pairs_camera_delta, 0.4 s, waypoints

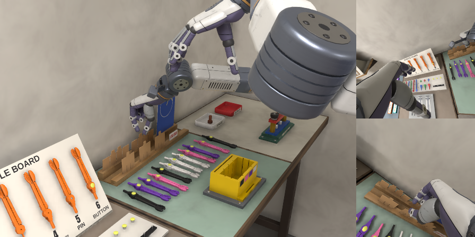R -112 32 1214, -9 90 42, -86 -28 42, 4, tips 15 33 124, 16 60 125, 6 44 74, -10 40 66, -22 39 60. L 53 -103 791, -3 92 39, 98 10 -15, 96, tips 15 12 123, 21 -106 124, 4 -106 125, -13 -107 122, -28 -104 102. Base. Camera 643, 4 -92 -39

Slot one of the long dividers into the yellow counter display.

R: position x=-66 y=+29 z=+12 rotation rx=+0.3 ry=-0.1 rz=+0.3 grip=+1 thumb thumb_x=+0 thumb_y=+0 thumb_z=+0 index index_x=+0 index_y=+1 index_z=+0 middle middle_x=+0 middle_y=+0 middle_z=+1 ring ring_x=+0 ring_y=+0 ring_z=+0 little little_x=+0 little_y=+0 little_z=+0 | L: position x=+0 y=+0 z=+0 rotation rx=+0.0 ry=+0.0 rz=+0.0 | base forward=+0 left=+0 turn_left=+0.0
